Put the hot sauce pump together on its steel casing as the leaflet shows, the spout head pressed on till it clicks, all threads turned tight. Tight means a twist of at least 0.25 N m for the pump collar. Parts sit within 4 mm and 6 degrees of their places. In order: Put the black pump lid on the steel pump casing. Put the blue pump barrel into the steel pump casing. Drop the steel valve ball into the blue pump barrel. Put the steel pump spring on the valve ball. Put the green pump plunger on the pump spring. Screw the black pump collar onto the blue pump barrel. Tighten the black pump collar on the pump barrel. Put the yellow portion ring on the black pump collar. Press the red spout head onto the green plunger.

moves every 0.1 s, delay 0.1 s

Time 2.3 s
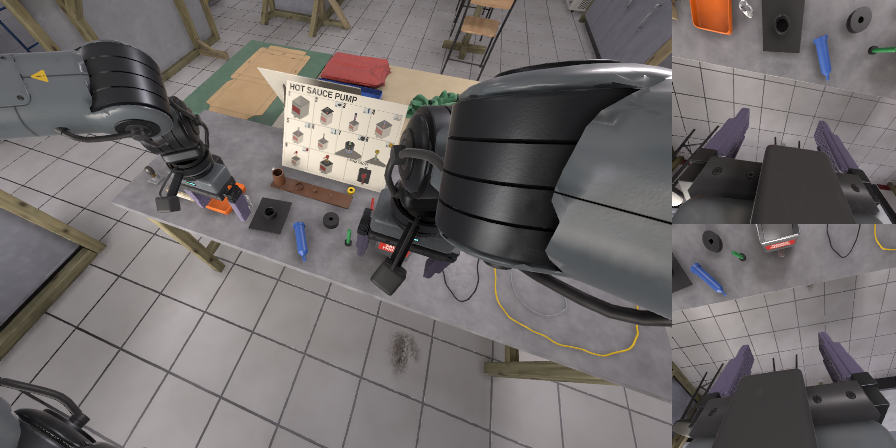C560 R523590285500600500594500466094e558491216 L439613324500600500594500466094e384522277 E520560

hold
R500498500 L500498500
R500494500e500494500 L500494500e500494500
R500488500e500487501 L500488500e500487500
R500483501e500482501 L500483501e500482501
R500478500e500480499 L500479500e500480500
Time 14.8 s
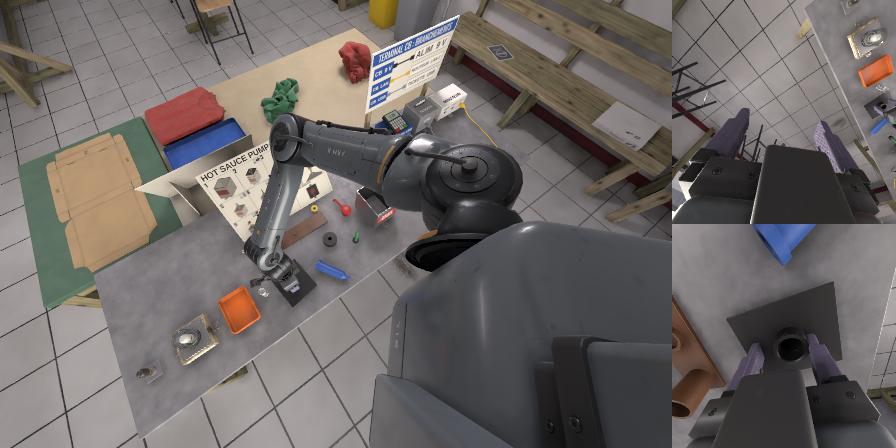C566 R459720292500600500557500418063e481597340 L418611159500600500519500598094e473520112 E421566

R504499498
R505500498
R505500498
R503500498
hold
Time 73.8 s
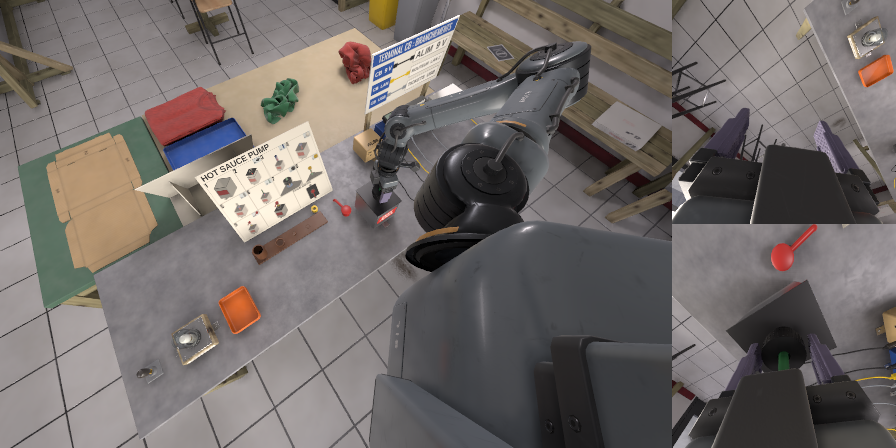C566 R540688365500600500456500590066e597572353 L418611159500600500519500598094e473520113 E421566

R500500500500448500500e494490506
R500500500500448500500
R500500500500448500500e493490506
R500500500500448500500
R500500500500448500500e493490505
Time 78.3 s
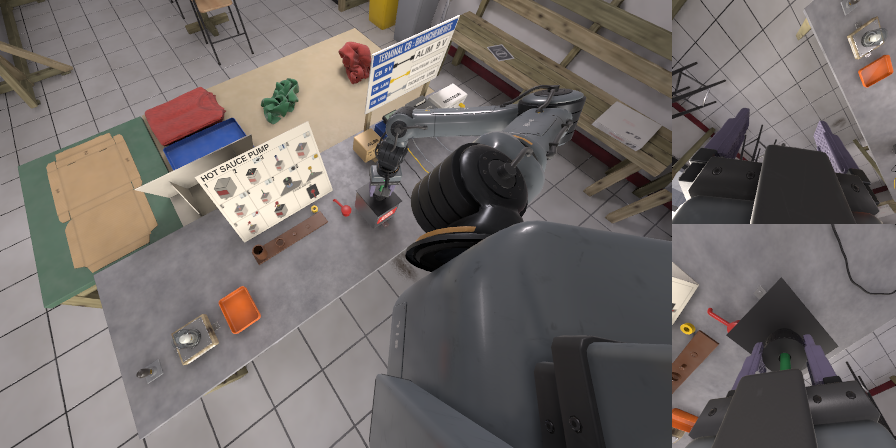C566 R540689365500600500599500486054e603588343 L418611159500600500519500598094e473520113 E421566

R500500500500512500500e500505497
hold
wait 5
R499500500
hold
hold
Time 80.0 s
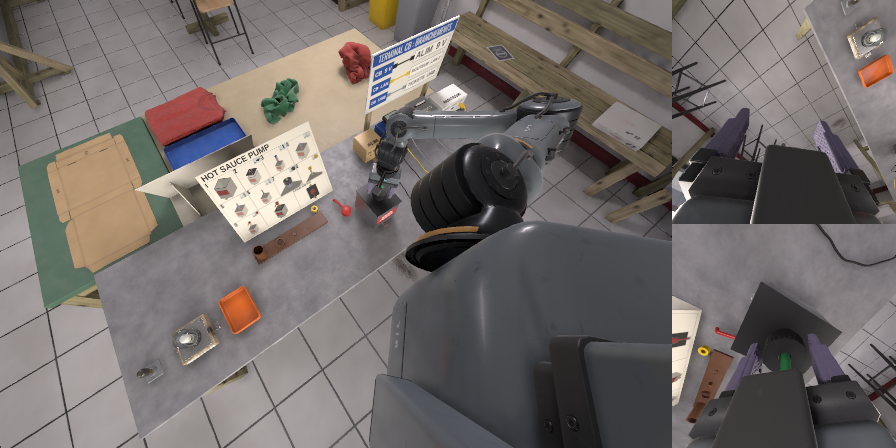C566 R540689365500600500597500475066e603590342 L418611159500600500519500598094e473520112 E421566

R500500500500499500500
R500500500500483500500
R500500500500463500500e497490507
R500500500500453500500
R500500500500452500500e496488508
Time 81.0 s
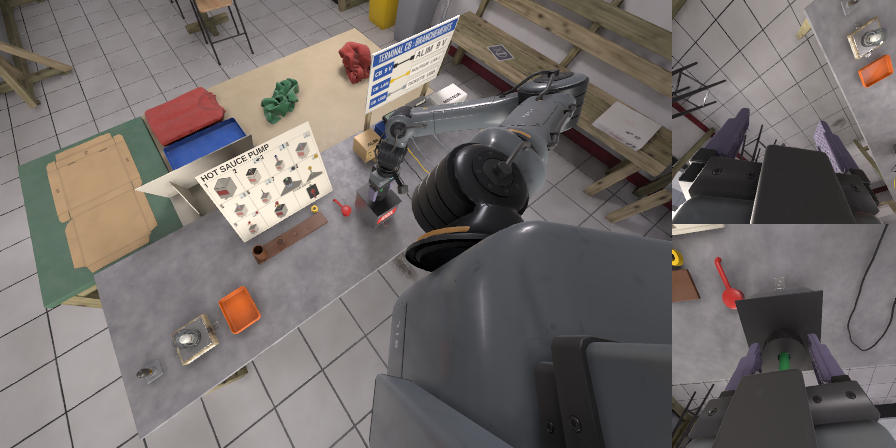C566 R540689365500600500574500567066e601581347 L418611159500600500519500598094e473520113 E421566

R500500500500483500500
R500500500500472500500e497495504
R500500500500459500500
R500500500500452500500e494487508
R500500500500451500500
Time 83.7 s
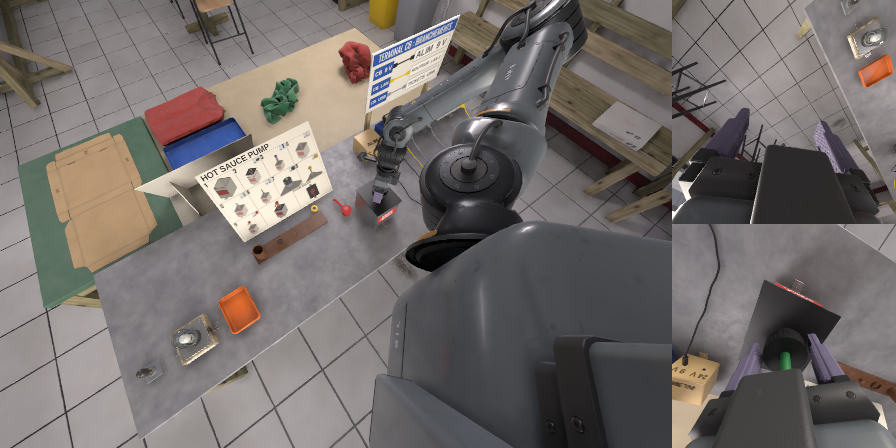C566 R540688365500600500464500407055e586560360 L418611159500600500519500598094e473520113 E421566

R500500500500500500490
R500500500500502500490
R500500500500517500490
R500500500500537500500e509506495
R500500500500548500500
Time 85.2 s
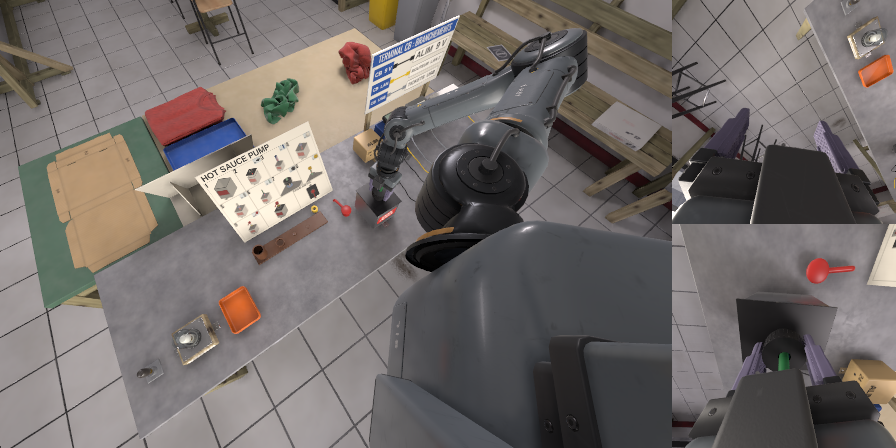C566 R540689365500600500438500579054e596571354 L418611159500600500519500598094e473520112 E421566

R500500500500549500500e506512493
R500500500500538500500
R500500500500525500500
R500500500500518500500e502506497
R500500500500517499500
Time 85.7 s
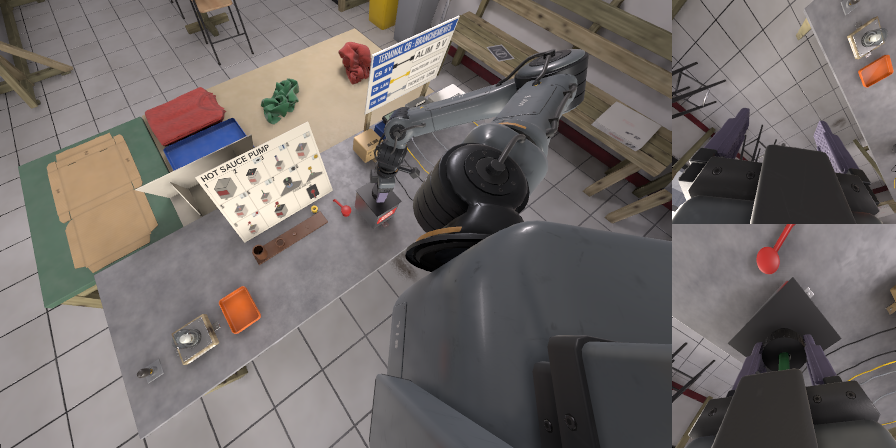C566 R540689365500600500505500600054e598576351 L418611159500600500519500598094e473520112 E421566

R500500500500517499500
R500500500500517500500
R500500500500527500500e504508495
R500500500500541500500
R500500500500548500500e504515492
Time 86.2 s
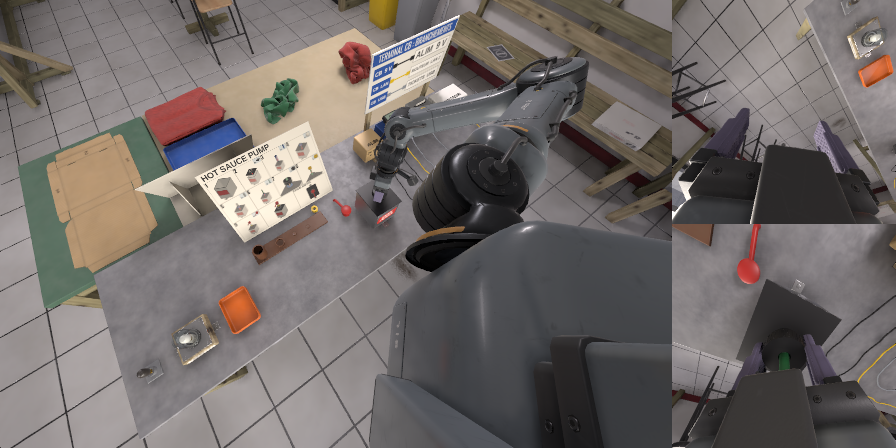C566 R540689365500600500547500588054e600579349 L418611159500600500519500598094e473520113 E421566

R500500500499549500500
R500500500499539500500e504512493
R500500500500525500500
R500500500500518500500
R500500500500516500500
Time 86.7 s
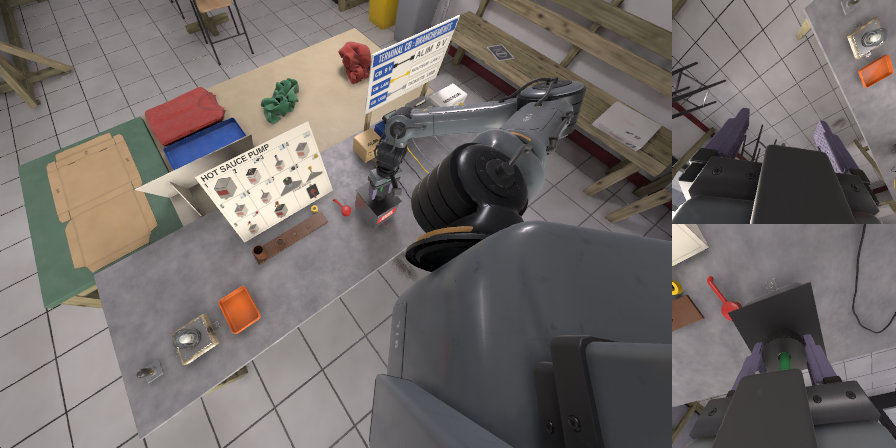C566 R540689365500600500593500536054e602585345 L418611159500600500519500598094e473520113 E421566

R500500500500516500500
R500500500500518500500e501507496
R500500500500528500500
R500500500500540500500e502512493
R500500500499531500500
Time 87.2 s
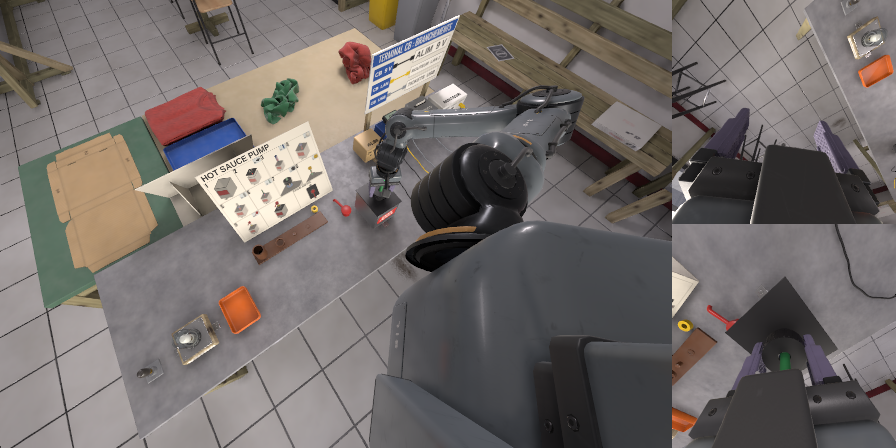C566 R540689365500600500600500492054e603589343 L418611159500600500519500598094e473520113 E421566

R500500500499512500500
hold
R500500500500500500500
hold
R500500500500500500512
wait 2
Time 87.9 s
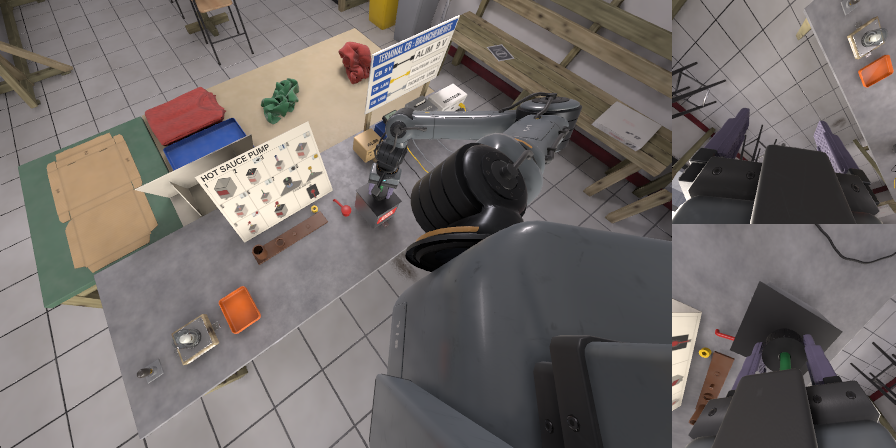C566 R540689365500600500596500473054e603590342 L418611159500600500519500598094e473520113 E421566

hold
R500500500500498500500
R500500500500482500500
R500500500499461500500e499490506
R500500500499450500500
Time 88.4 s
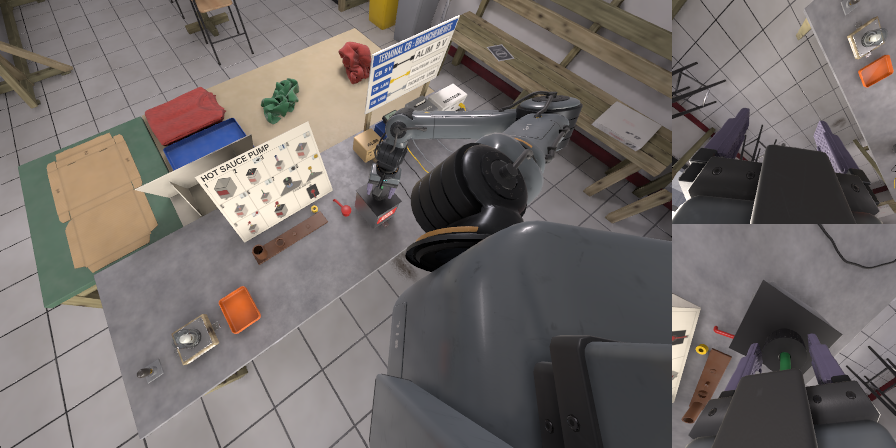C566 R540689365500600500600500493066e602587344 L418611159500600500519500598094e473520113 E421566

R500500500500448500500e496486509
R501500500500448500500
R500500500500449500500e496486508
R500499501500448500500
R500500500500448500500e495486508
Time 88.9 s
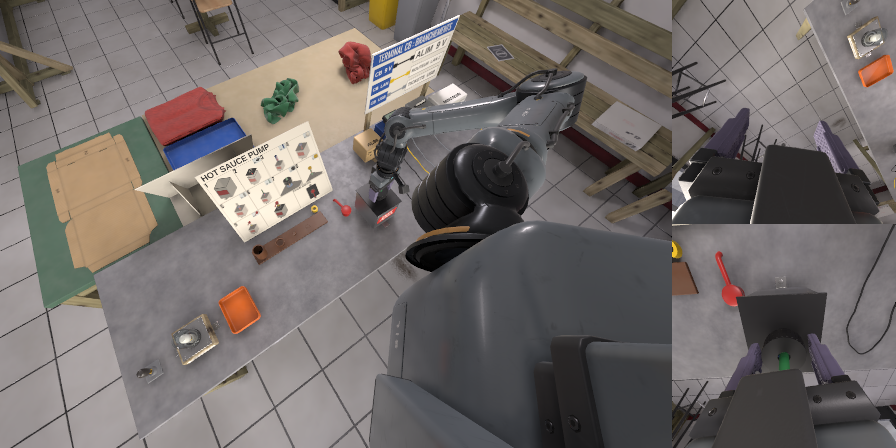C566 R540690365500600500560500580066e600579349 L418611159500600500519500598094e473520113 E421566

R500500500500448500500
R500500500500448500500e495488507
R500500501500448500500
R500500500500448500500e494488507
R500499500500448500500
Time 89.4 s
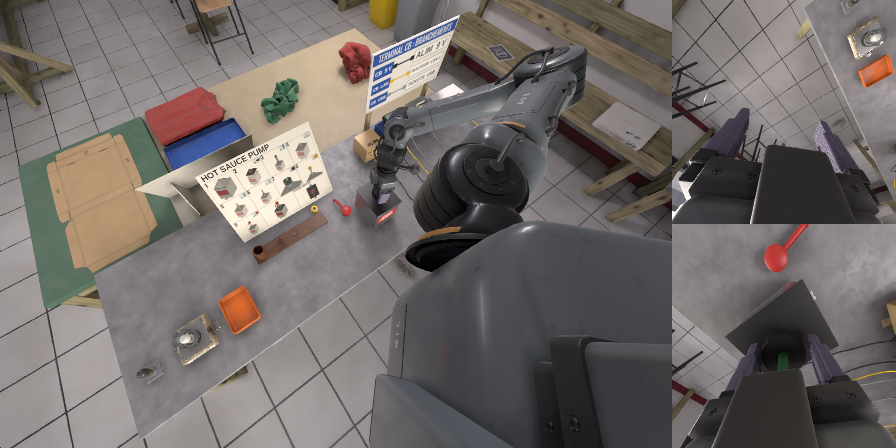C566 R540689365500600500464500593066e596572354 L418611159500600500519500598094e473520113 E421566

R500500499500449500500e493488507
R500500500500449500500e494491505
R500500500500448500500
R500500500500448500500e493491506
R500500500500448500500
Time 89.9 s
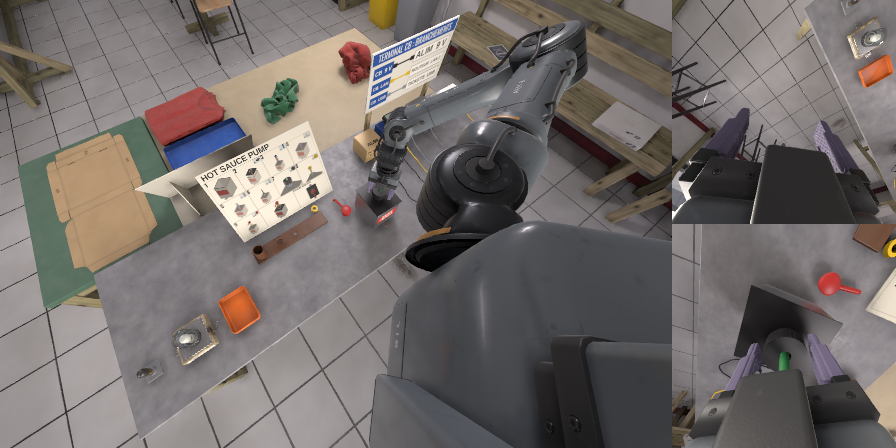C566 R540689365500600500402500521066e592566357 L418611159500600500519500598094e473520113 E421566

R500500500500448500500e493493505
R500500501500448500500
R501500500499448500500e492492505
R500500500499449500500
R499500500500449500500e495494503
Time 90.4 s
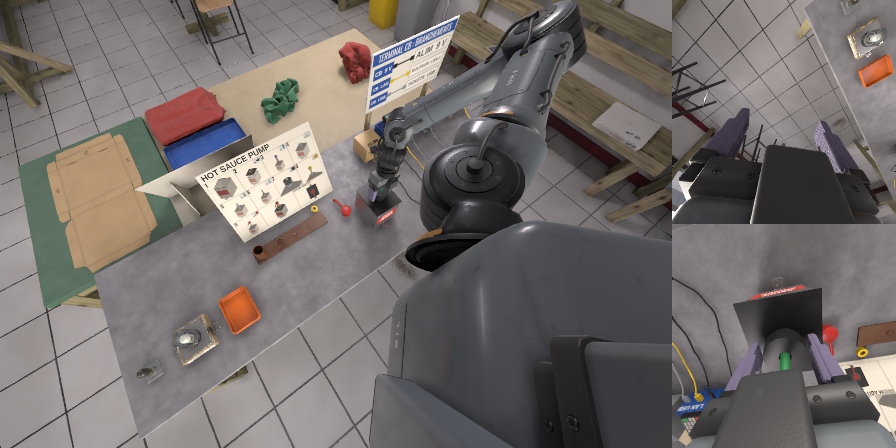C566 R540690365500600500430500428066e587562360 L418611159500600500519500598094e473520113 E421566

R500500500500448500500
R500500500500448500500
R500500500500449501500e494493503
R500500500500466501500
R501500500500487500500
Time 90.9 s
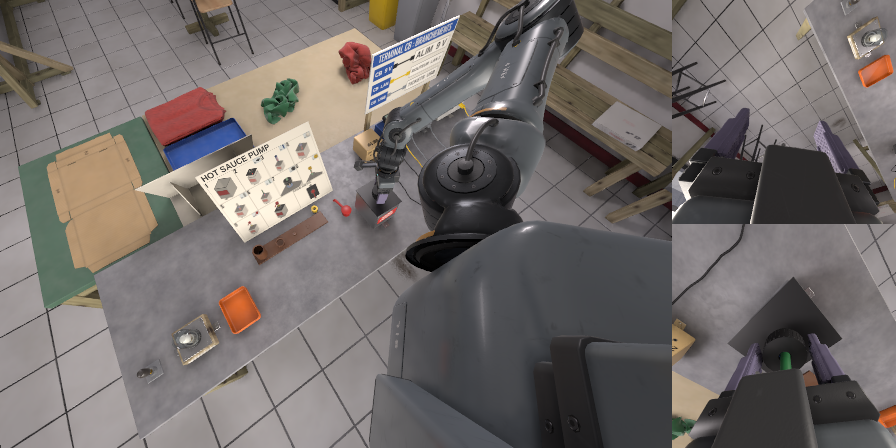C566 R540690365500600500518500402066e584559362 L418611159500600500519500598094e473520113 E421566

hold
R500500500500501500460
R500500500500501500460
R500500500500500500460
hold
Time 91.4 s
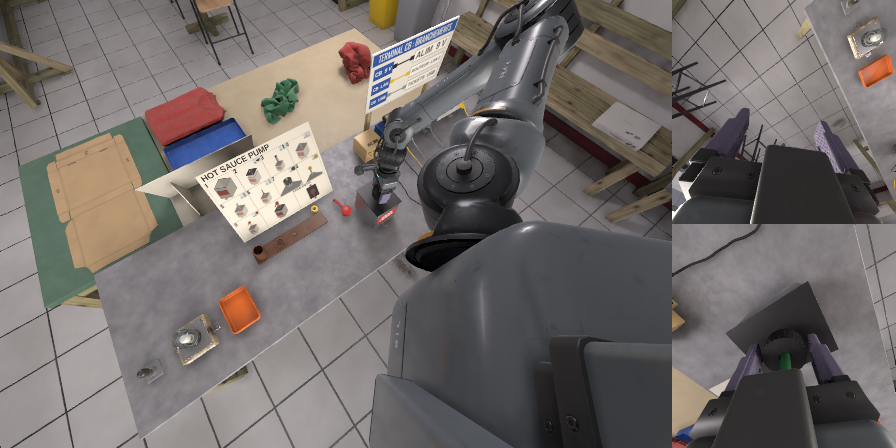C566 R540690365500600500523500403066e583559362 L418611159500600500519500598094e473520113 E421566

R500500500500500500460
R500500500500500500490
R500500500500502500490
R500500500500519500490e504503498
R500500500500540500500
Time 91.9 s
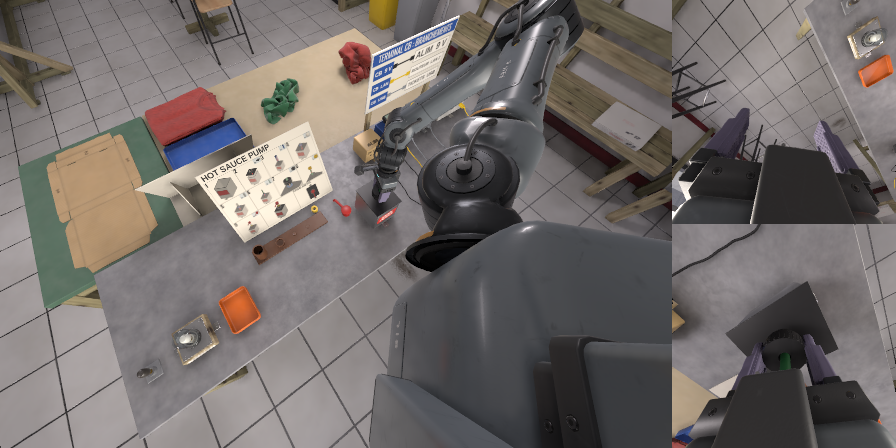C566 R540690365500600500518500402054e584559361 L418611159500600500519500598094e473520113 E421566

R500500500500551500500e508506496
R500500500500553500500
R500500501500553500500e507507496
R500500501500553500500
R500500501500553500500e507509496
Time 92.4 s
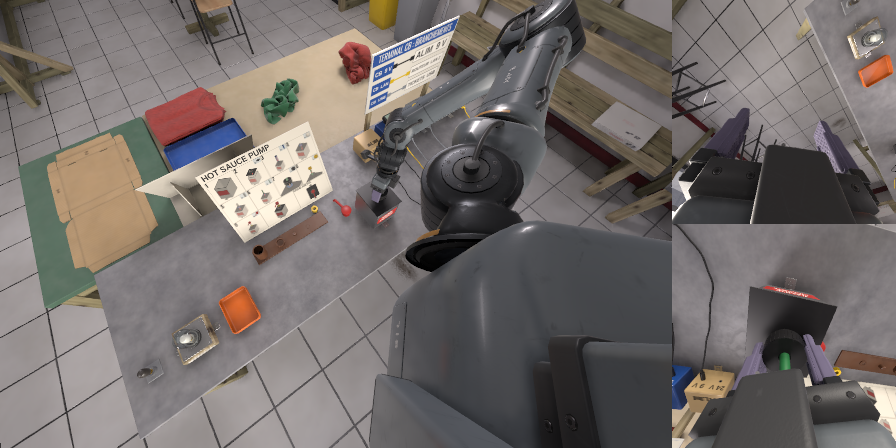C566 R540689365500600500429500430054e588562359 L418611159500600500519500598094e473520113 E421566

R500500500500553500500e509511495
R500500500500554500500
R500500500500553500500e508509495
R500500500500553500500
R500500500500553500500e508510494
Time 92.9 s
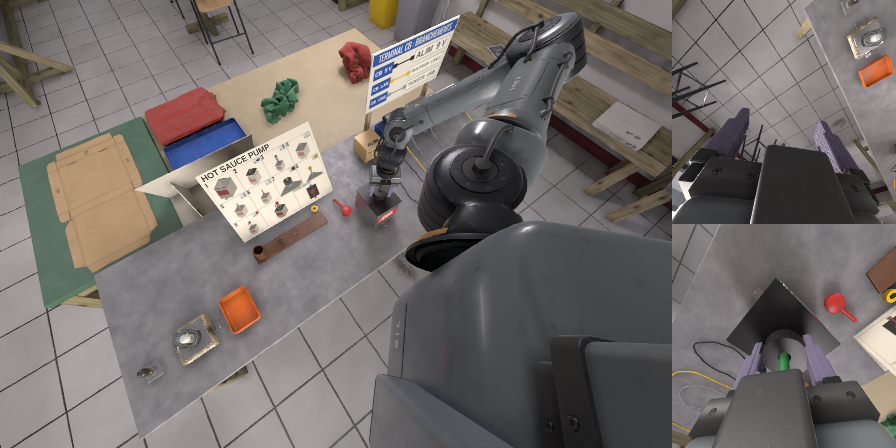C566 R540690365500600500403500524054e592567357 L418611159500600500519500598094e473520113 E421566

R500500501500553500500e508512493
R500500500500554500500e509513492
R501500500500554500500
R501500500500553500500e508512492
R500500501500553500500
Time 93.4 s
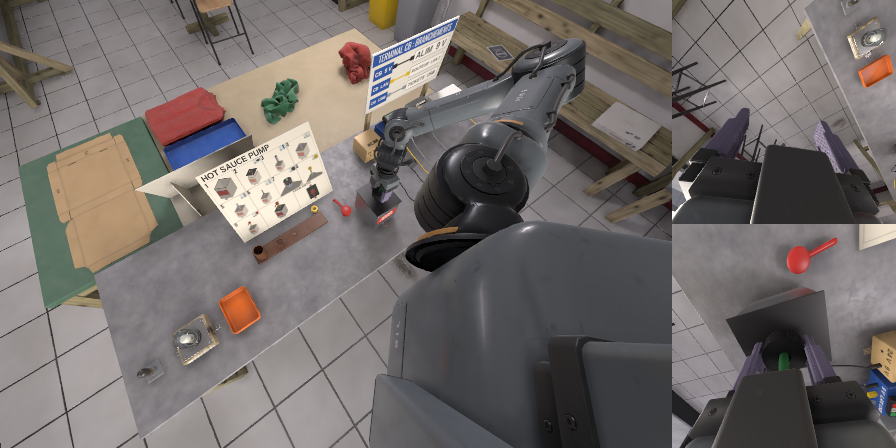C566 R540690365500600500471500596054e597574352 L418611159500600500519500598094e473520113 E421566

R500500500500553500500e506514492
R500500500500553500500e506516491
R500500500500552500500
R500500500500540500500e505511493
R500500500500524500500
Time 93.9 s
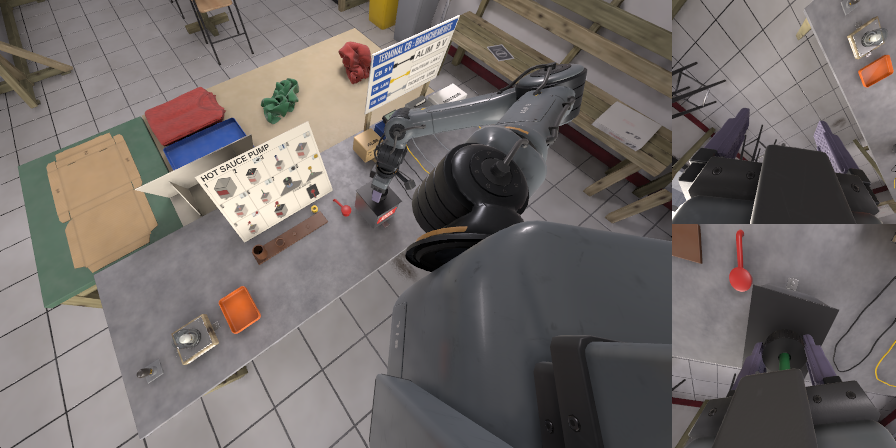C566 R540690365500600500564500577054e600581348 L418611159500600500519500598094e473520113 E421566

R500500500500516500500
R500500500500514500500
R500500500500514500500
R500500500500515500500e502507496
R500500500500515500500
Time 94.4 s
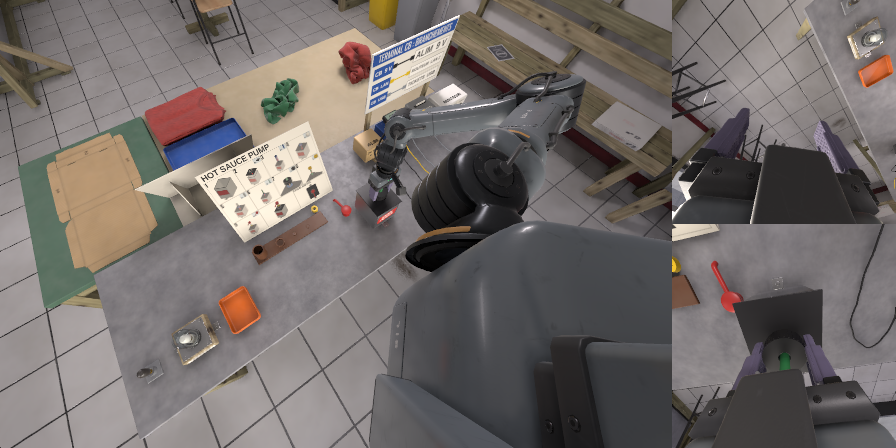C566 R540690365500600500584500554054e601584347 L418611159500600500519500598094e473520113 E421566

R500500500500497500500
hold
hold
hold
hold
R500500500500502500500
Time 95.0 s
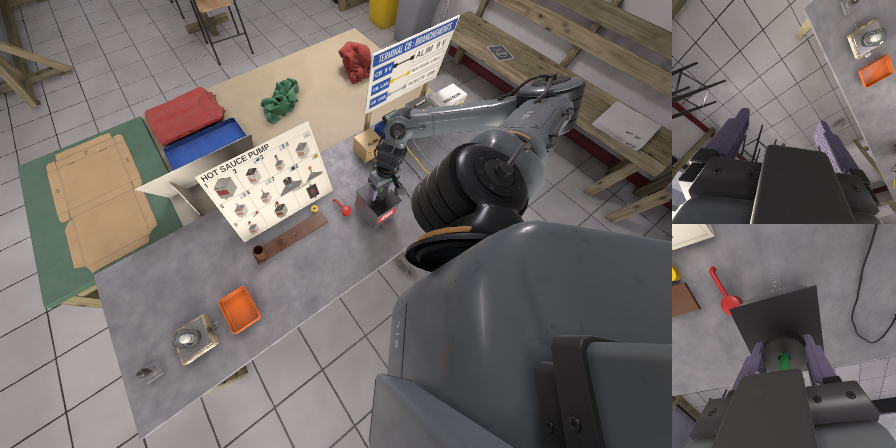C566 R540690365500600500585500553054e601583347 L418611159500600500519500598094e473520113 E421566

R500500500500505500500
R500500500500507500500
R500500500500507500518
R500500500500506500500
R500500500500504500500
